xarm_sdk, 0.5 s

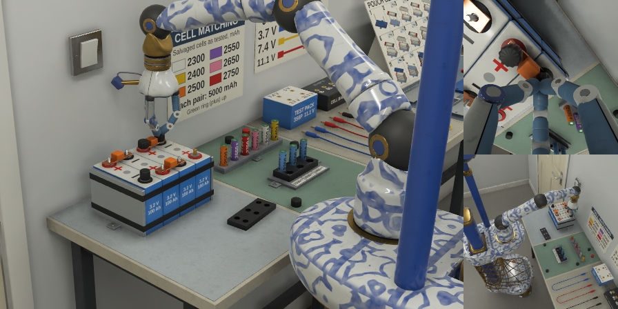R 647 19 150, 0 0 -100, 28 -96 0, 0, tips 0 -9 146, 7 3 144, -6 3 144. Base. Camera -502 1179 853, 57 -71 -43, -77 -63 2
arm.set_servo_cartesian([646.9, 19.4, 150.1, 180.0, -0.1, 16.4])
arm.set_gripper_position(0)
arm.move_thumb(0.0, -9.2, 145.5)
arm.move_index(6.6, 2.7, 144.2)
arm.move_middle(-6.2, 3.5, 144.1)
base.move(0.0, 0.0, 0.0)

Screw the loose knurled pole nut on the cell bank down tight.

arm.set_servo_cartesian([647.6, 17.8, 157.1, 179.9, 0.0, 31.1])
arm.set_gripper_position(147)
arm.move_thumb(0.0, -21.1, 146.4)
arm.move_index(18.3, 10.2, 146.2)
arm.move_middle(-18.5, 11.0, 146.1)
base.move(0.1, -0.1, 0.0)
